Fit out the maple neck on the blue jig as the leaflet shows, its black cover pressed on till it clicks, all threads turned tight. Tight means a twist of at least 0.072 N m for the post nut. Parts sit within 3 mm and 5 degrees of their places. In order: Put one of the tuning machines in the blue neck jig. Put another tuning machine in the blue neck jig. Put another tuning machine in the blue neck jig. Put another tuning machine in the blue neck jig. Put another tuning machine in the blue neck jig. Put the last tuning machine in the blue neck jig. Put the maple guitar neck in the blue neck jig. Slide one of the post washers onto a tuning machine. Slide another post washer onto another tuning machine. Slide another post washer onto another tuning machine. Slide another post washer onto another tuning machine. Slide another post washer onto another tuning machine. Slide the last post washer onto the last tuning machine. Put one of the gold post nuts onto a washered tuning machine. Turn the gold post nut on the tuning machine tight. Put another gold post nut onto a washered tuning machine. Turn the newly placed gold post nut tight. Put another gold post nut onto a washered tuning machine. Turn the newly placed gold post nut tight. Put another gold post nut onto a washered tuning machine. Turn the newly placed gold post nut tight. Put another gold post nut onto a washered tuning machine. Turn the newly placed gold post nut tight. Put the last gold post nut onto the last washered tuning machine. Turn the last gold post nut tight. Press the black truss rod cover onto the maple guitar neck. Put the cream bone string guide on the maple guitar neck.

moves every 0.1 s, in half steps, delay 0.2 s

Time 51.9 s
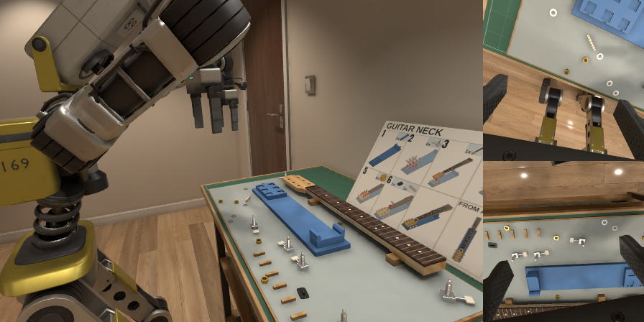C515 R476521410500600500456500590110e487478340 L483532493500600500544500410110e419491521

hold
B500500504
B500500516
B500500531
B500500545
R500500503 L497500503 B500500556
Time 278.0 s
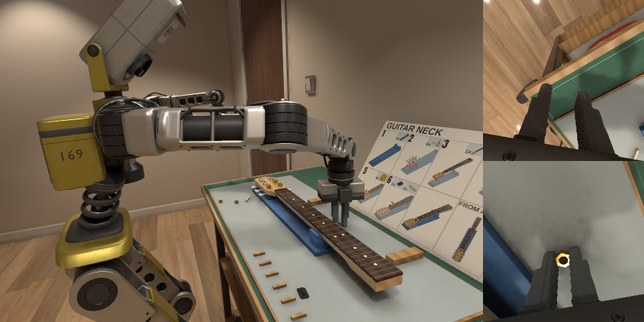C515 R559596423500600500600500498013e514517372 L472561552500600501587500451025e400510559

R499444501
R496428507
R481430526500486500500
R462442550499468501500
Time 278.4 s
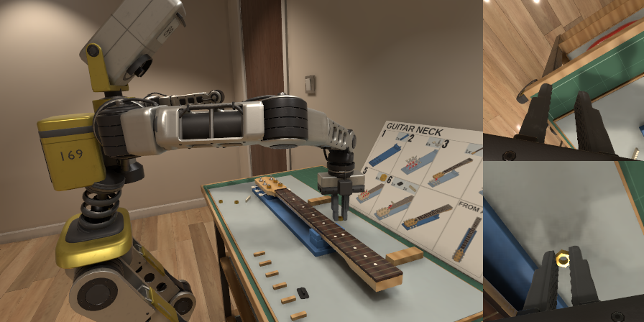C515 R559589423501600500600499498013e513514371 L472561552500600501587500451025e400510559

R450464569499446501500
R445484576500424500500e503486541
R444496572500412500500e503492544
R448496568501408501500e501498542
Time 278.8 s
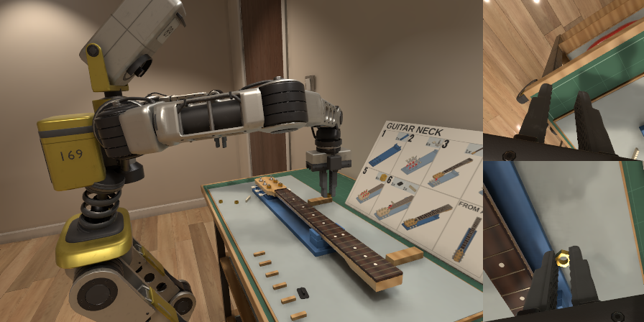C515 R552576433500600500598500522013e514508374 L472561552500600501587500451025e400510559

R453496564501408501500
R454496559500408500500
R454498559500408500500
R456498558499408501500
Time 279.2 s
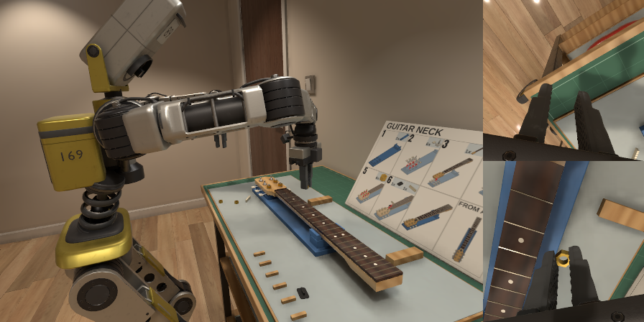C515 R540575449500600500560500580013e514507383 L472561552500600501587500451025e400510559

R456496558500408503500
R453496561501406501500
R451496565500406500500
R450498566500408500500
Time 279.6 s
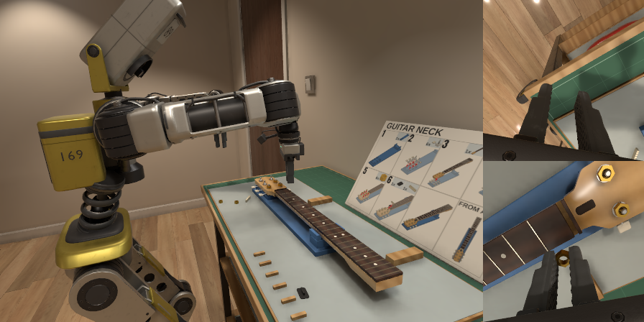C515 R530574462500600500493500600013e513508393 L472561552500600501587500451025e400510559

R450498566501420501500
R453496561500432500500
R462496550501450499500
R472498537501470499500
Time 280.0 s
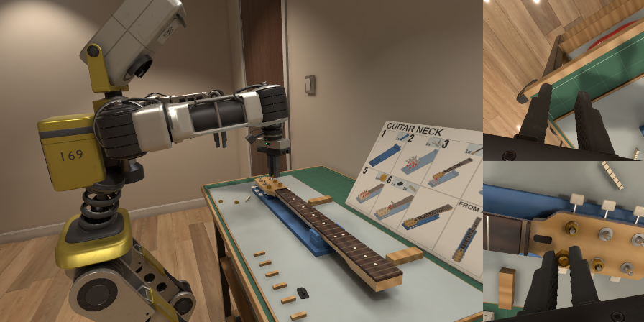C515 R519574477500600500432500573013e510510406 L472561552500600501587500451025e400510559

R485500519500486500500
R496500507500494500500
hold
hold
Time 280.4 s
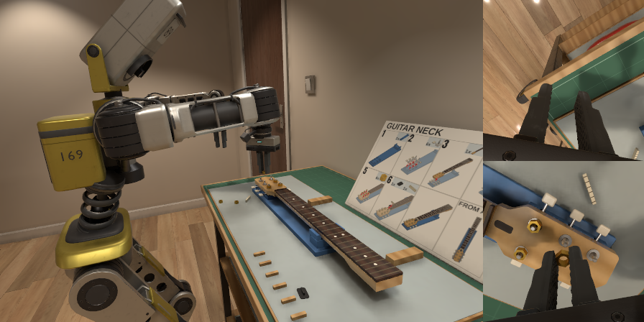C515 R513573486501600500415501552013e507510414 L472561552500600501587500451025e400510559

R500514500 Le500488500
R499530501500500503500
R497538500
R500536500
